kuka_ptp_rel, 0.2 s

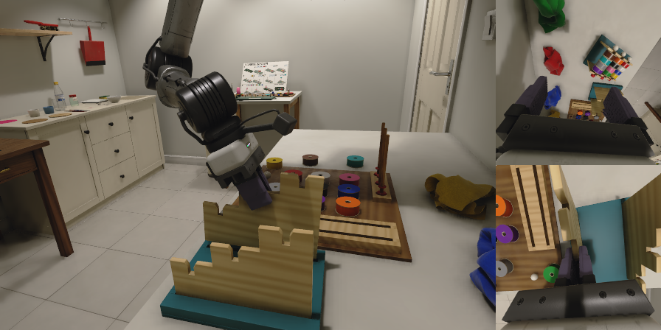R joints -14 33 -35 120 38 -72 127, 228 -128 132, -2 45 -89, 100 5 0, 8. L joints 56 15 -41 79 45 -115 39, 607 136 402, 0 0 -100, 0 -100 0, 94. Torso joints 586. Base. Camera 654 6 356, -88 -31 -35, -32 95 -6

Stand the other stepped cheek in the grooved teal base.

R: PTP_REL {A1 0.20, A2 -0.28, A3 -0.14, A4 -0.71, A5 -0.04, A6 0.35, A7 -0.32}
R: GRIP(0.0)
L: PTP_REL {A1 0.12, A2 0.02, A3 0.00, A4 -0.15, A5 -0.02, A6 0.04, A7 -0.12}
